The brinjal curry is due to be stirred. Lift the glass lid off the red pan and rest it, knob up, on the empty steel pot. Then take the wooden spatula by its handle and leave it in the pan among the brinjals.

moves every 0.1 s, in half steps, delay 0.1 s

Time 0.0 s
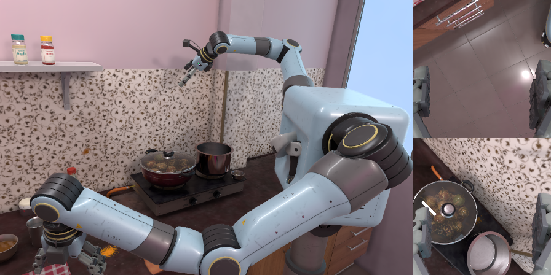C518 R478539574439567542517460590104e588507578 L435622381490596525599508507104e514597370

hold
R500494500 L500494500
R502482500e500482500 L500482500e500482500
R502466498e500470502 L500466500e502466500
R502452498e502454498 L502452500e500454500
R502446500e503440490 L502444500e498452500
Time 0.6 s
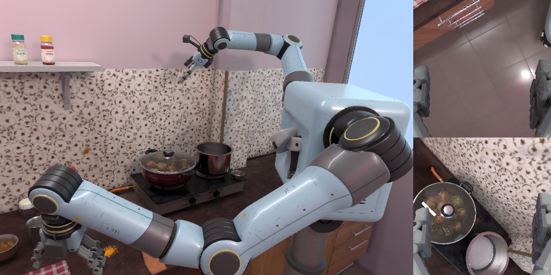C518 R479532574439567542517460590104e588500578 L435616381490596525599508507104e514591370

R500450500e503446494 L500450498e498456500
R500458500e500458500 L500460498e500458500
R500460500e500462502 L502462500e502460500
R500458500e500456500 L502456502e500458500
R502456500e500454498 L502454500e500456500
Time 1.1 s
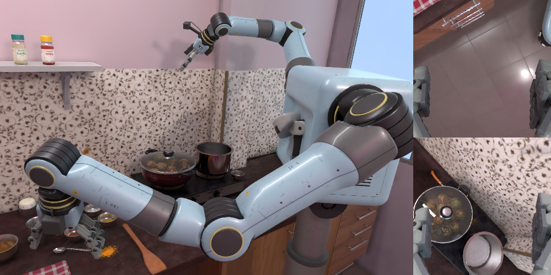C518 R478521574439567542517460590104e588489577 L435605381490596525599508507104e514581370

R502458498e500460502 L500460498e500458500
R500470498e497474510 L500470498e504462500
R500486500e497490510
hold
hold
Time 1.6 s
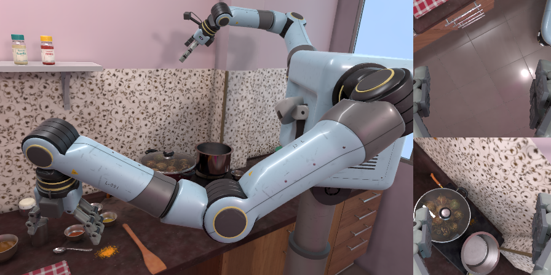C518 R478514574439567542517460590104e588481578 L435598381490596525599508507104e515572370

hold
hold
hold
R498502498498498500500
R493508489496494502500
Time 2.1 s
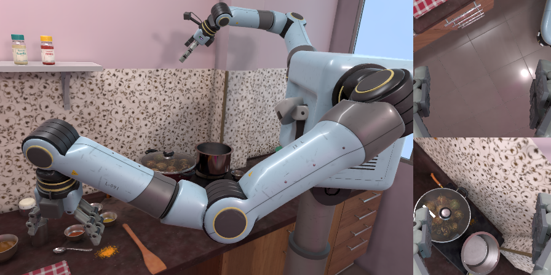C518 R478514574439567541517460590104e588481578 L435597380490596525599508507104e515572370

R489514475490488501500
R482520462484482502500
R474524447477474504500
R467528432473468507500
R465524420466464512500
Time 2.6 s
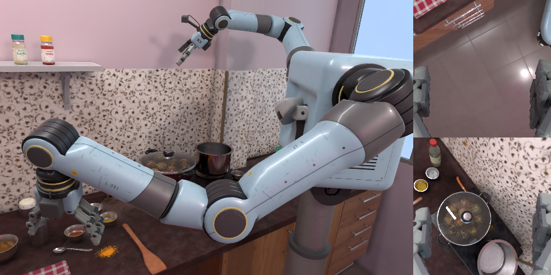C518 R472520563431570518500476597104e586487581 L435597380490596525599508507104e515572370

R462514405460460518500
R461500397455458525500
R464484393452458533500
R465462395445460538500
R466440408441466546500e477586511
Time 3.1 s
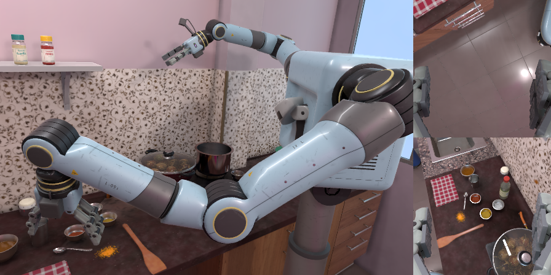C518 R463520539420552470469507595104e582503586 L435597380490596525599508507104e515572370

R470420430436476551500e473604509
R472408459431486557500e472618503
R474404497429500556500e468616494
R474414537426516552500e470618483
R474434574422528546500e469622474
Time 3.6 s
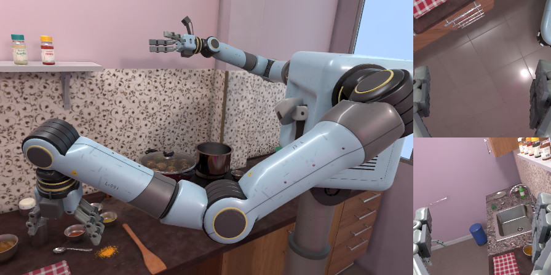C518 R456498528416485448446537576104e576527587 L435597381490596525599508507104e515572370

R472466606422540535500
R469512629423552520500
R468564639424558499500
R469618631426558482500
R474666610430556464500
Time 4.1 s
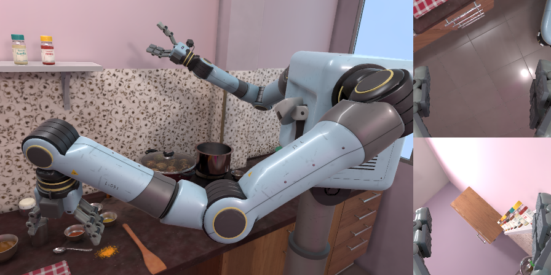C518 R447505562412455518470579553104e567563574 L435597381490596525599508507104e515572370

R482704574433548448500
R490732531441538433500
R505748494453526418500
R521738476474514409500
R532700481498502411500
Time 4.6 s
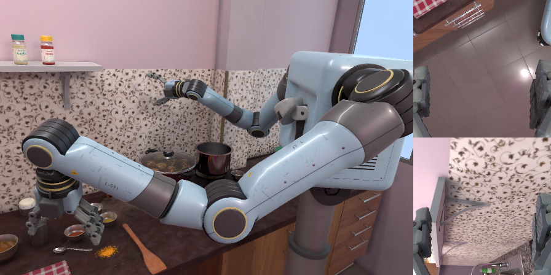C518 R446565569419528552540591514104e562585554 L435597380490596525599508507104e515572370

R538656498515494419500
R541624513522488428500
R540602519523484434500
R540586519523484440500
R540574517520482446500
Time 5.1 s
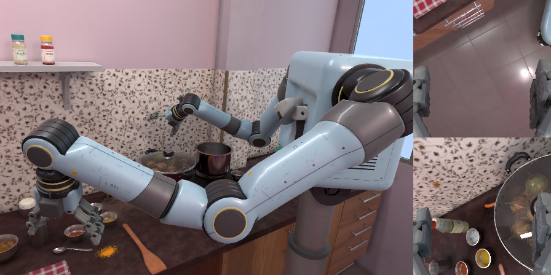C518 R455596571442561553581549532104e563590548 L435597381490596525599508507104e515572370

R539564514516482451500
R535556512513484459500
R531548508510486465500
R528538505507488471500
R522528504505492476500
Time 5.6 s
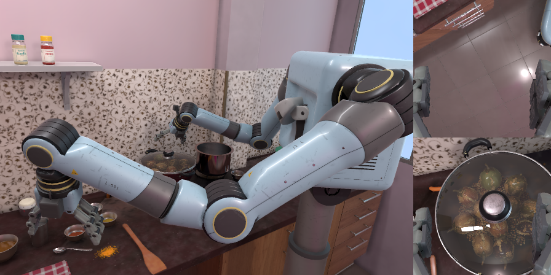C518 R465613574462574555587508550104e564592546 L435597380490596525599508507104e515572370

R516518504502494484500
R510510501501496490500
hold
hold
hold
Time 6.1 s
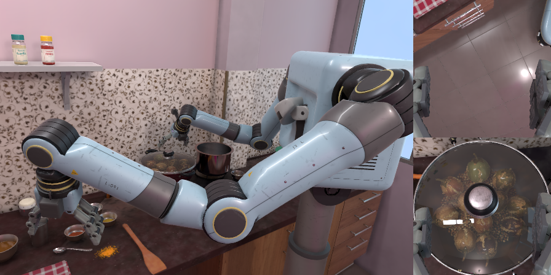C518 R467616575467577555585500552104e564592545 L435597380490596525599508507104e515572370

hold
R498506504500500500494
R495514508500500500477
R490528513
R486538519500500502475
R486540521
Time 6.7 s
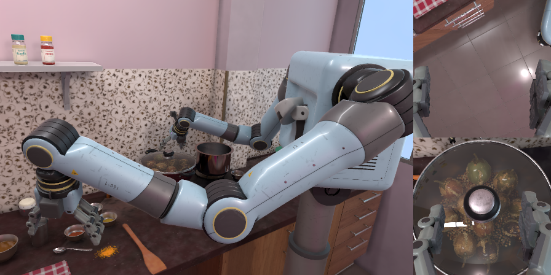C518 R464622577466577555585500552074e563592544 L435597380490596525599508507104e515572370

R488536519500500500490
R490526515
R495514509
R497506506
hold
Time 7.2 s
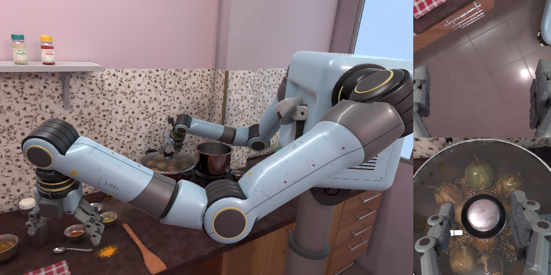C518 R462628581466577555585500552064e561592543 L435597380490596525599508507104e515572370

hold
hold
hold
R502498500
R504498500500500500495
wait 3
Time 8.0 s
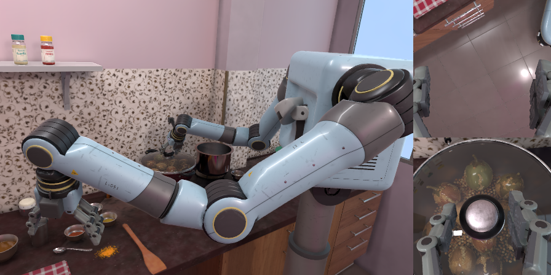C518 R462628581466577555585500552059e561592544 L435597380490596525599508507104e515572370

R500500500500500500497
hold
hold
R500498500500500500497
hold
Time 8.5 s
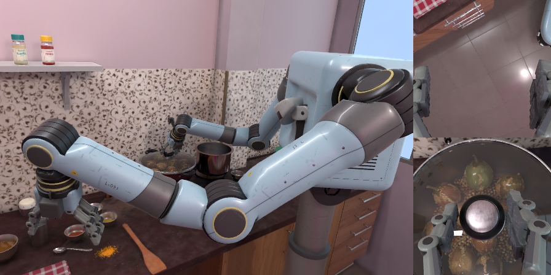C518 R462628581466577555585500552054e561592543 L435597380490596525599508507104e515572370

R502498500500500500497
R502500498
hold
hold
R502500500500500500490
R502500500500500500490
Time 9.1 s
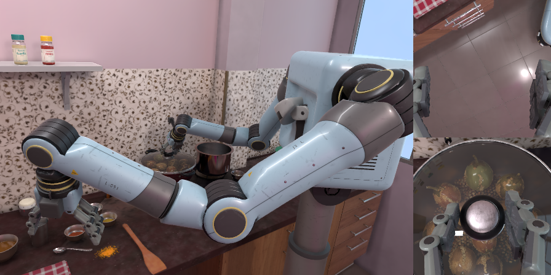C518 R462628581466577555585500552052e561592543 L435597381490596525599508507104e515572370

R502500500500500500490
hold
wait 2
R500488500
R502474500
R502448500
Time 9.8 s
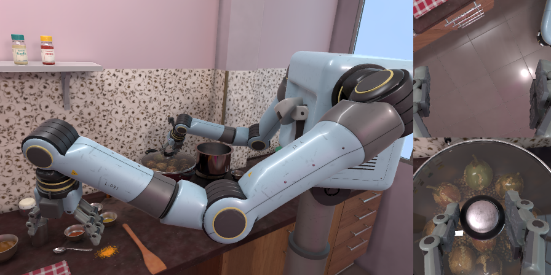C518 R462627581467577554585500552052e561592544 L435597381490596525599508507104e515572370

R506432503502502502500
R521430512502510502500
R538442524502518502500
R558466537500524500500
R573484546500532500500
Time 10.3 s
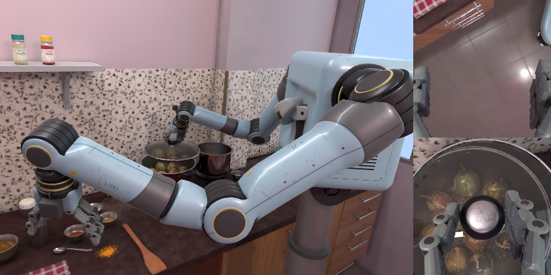C518 R470613586473577558591501542052e564586553 L435597380490596525599508507104e515572370

R583494554502536500500 L502498500
R587496554502538500500
R587498554500538500500
R587498554500538500500
R587498554502538498500
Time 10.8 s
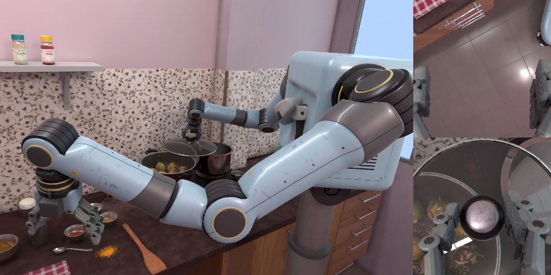C518 R492613600494577563600501509052e576576567 L435597381490596525599508507104e514572370

R587496552502538498500
R585496552500538500500
R583498550500536500500
R572500542500530498500
R557504533500524498500
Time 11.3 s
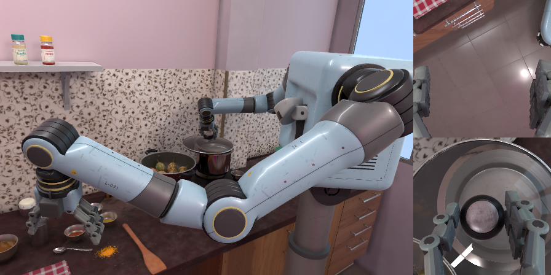C518 R512614613513577562598501478052e583561578 L435597381490596525599508507104e514572370

R534516520502514498500
R517530508502508500500
R506532501
R502524498500500500500
R500518496
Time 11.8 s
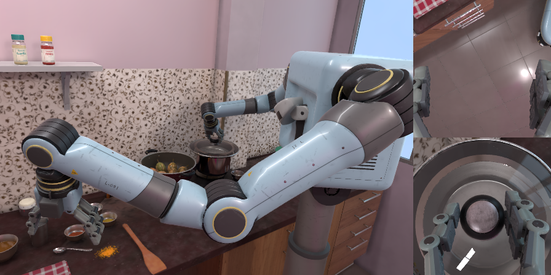C518 R519621617520577561595501468052e585559578 L435597381490596525599508507104e515572370

R500512498
R500506498
hold
hold
R500498500500500500500
hold
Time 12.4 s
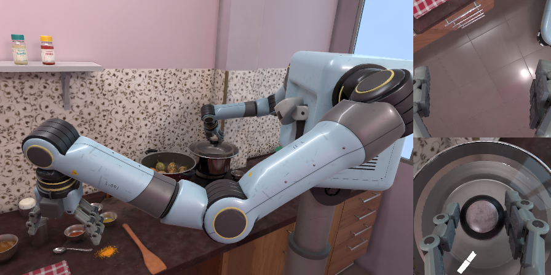C518 R519622617520576562595500469052e585562577 L435597381490596525599509507104e515572370

hold
hold
R500496498
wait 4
R502498500500500500522
hold
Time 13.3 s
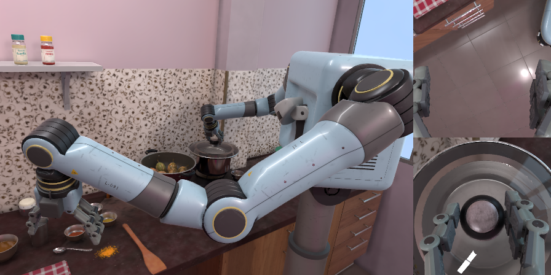C518 R518622617520576561595500469052e585562577 L435597381490596525599508507104e514572370

hold
hold
hold
hold
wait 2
R498498496
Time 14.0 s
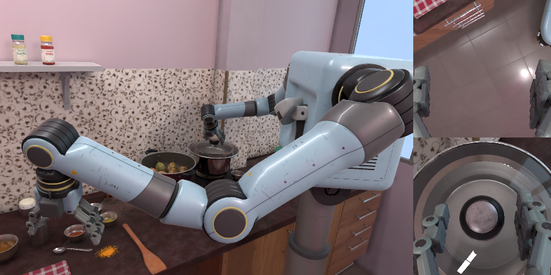C518 R519622617520576561595500469074e585562577 L435597381490596525599508507104e514572370

R497494490
R494484479498502502500
R489468469497506506500
R484464462495514508500
R482472462493522511500
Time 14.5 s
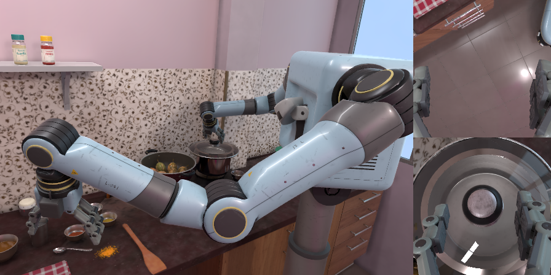C518 R517617612520578560594502466074e585561577 L435597381490596525599508507104e514572370

R480486464492526515500
R482494466492530517500
R483500468490532519500
R483502472490532519500
R483504474490530517497
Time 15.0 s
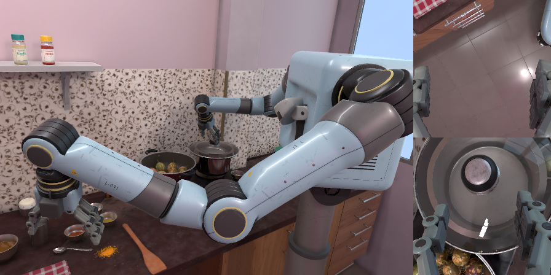C518 R511615602522586546579512440074e579565575 L435597381490596525599508507104e514572370

R483506474490530517497
R481504472490532519500
R481504472490532519500
R481504472490530519500
R481506470490530519500
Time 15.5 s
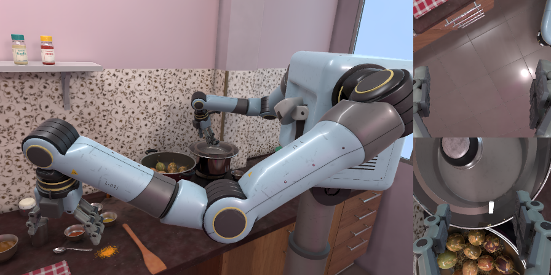C518 R506617594518593532555517419071e576566574 L435597381490596525599508507104e515572370

R479504468490532519500
R476504465490532517500
R472504461490530517500
R471504456490530519500
R467502450488532519497
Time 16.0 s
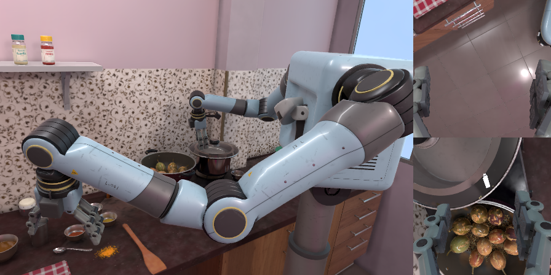C518 R499618584509598519526516405071e573569572 L435597381490596525599508507104e514572370

R460502441488532517500
R453502430490532517500
R447502420490532517500
R443502415490532517497
R443500415490532517500
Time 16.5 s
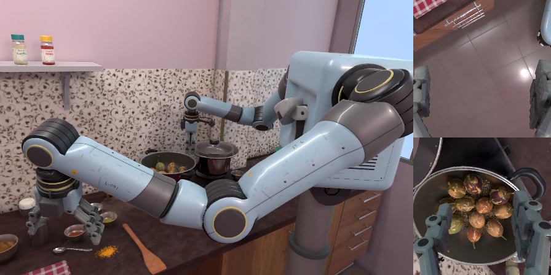C518 R486619565498600508495508400065e565580561 L435597381490596525599508507104e514572370

R445500417490532517500
R445500419490532517500
R445502419490532517497
R445500417490530519500
R445500417490530519500
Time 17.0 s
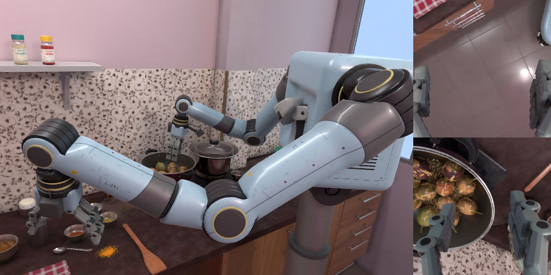C518 R472619546486599502468497405062e557588547 L435597381490596525599508507104e514572370

R447500420488532517500
R445500419488532517497
R445500417490532517500
R445500417490532517500
R445500415490532517500
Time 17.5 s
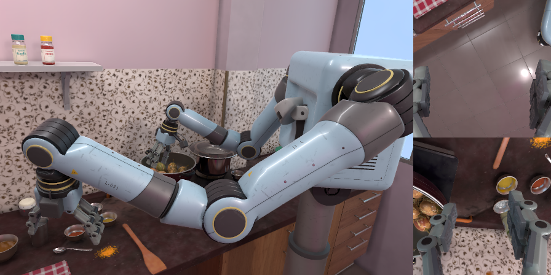C518 R457619524471596499443482420059e549595526 L435597381490596525599508507104e514572370

R446498422490530517497
R451500430492526515500
R464500446495520511500
R476500463495512509500
R488500481497506506500
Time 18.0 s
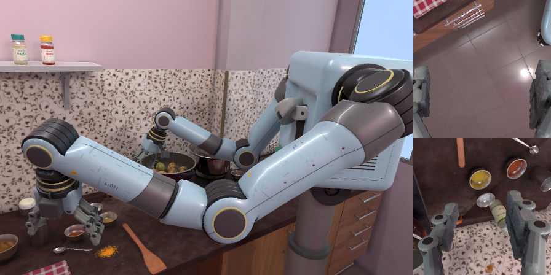C518 R444619505459591501429469437056e543596505 L435597380490596525599508507104e514572370

hold
hold
hold
hold
R500502500 L500502500
R500510500e500510500 L502510500e500512500
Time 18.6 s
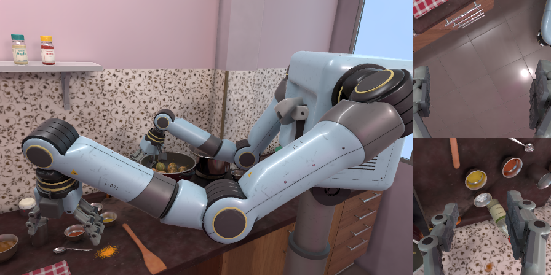C518 R443619504457590501428467439056e543596502 L435597380490596525599508507104e514572370

R500522500e500524500 L502522500e500524500
R502534500e500536500 L502534500e500536500
R502542500e502542500 L500542500e500542500
R502552500e502544500 L500552500e502546500
R500550500e502544500 L500550500e502546500
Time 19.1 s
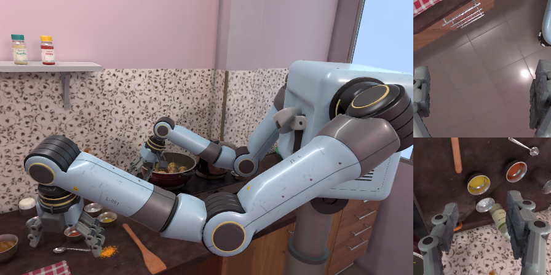C518 R443630504458591501428467439056e543605502 L435608380490596525599508507104e515581370

R500544500e500544500 L502544500e500544500
R500540500e500542500 L502540500e500544500
R502540500e500542500 L502542500e500542500
R502538500e500542500 L500538500e500540500
R502540500e500542500 L500540500e500542500
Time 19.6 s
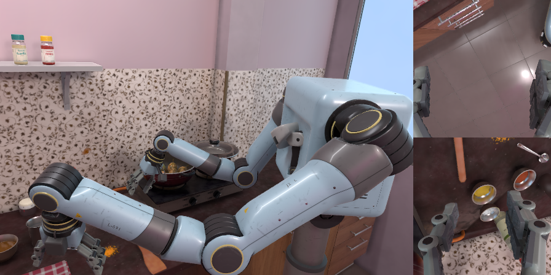C518 R443640504458591501428467439056e543614502 L435618381490596525599508507104e515591370

R500540500e500542500 L500540500e500542500
R500542500e500542500 L502542500e500544500
R500540500e498542500 L502540500e500542500
R502538500e498542500 L502538500e500542500
R502538500e500542500 L500538500e498542500
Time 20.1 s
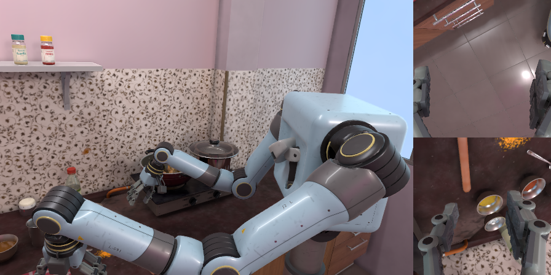C518 R443651504458591501428467439056e543626502 L435630381490596525599508507104e515602370

R500540500e498542500 L500540500e498542500
R500542500e498542500 L500542500e500544500
R500538500e498542500 L502538500e498544500
R502532500e498542500 L502532500e496542500
R502520500e496534500 L502520500e496532500
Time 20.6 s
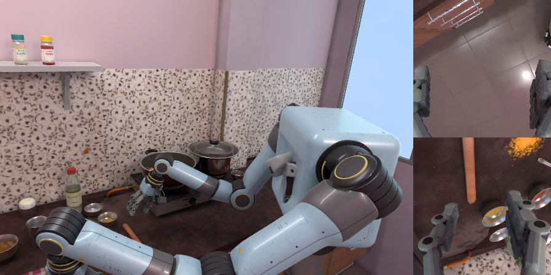C518 R443662504457591501428467439056e543637502 L435640381490596525599508507104e515614370

R500510500e496518500 L500508500e496516500
hold
hold
hold
hold
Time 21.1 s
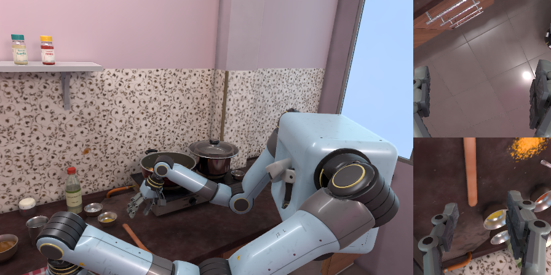C518 R443664504457590501428467439056e542642502 L435642381490596525599508507104e514618370

R510504501498500496497
R520508504497500492495
R521516508496500483500
R515522508497500475497
R496526502498500468500
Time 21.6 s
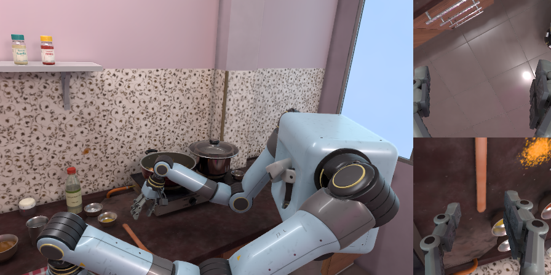C518 R447667505468595499425474439048e540641505 L435642381490596525599509507104e514618370

R476528497500500462497
R464530494502500464500
R463536492502500468495
R475550493502500478500
R484558498501500488500
